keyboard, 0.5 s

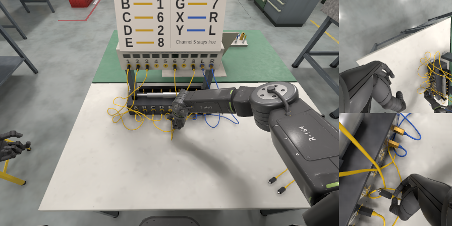R 7 637 437, -66 69 30, 67 72 -19, 0, tips 13 31 90, 16 43 91, 6 38 52, -9 36 47, -18 35 43. L -438 438 231, 92 16 36, 17 -98 0, 23, tips 14 -15 91, 14 -64 92, 6 -37 62, -8 -34 55, -18 -33 50. Base. Head 0 53. Camera 676, 0 80 60, 100 0 0

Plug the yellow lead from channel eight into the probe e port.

R> r1 thumb -1 -7 5 index -2 7 6
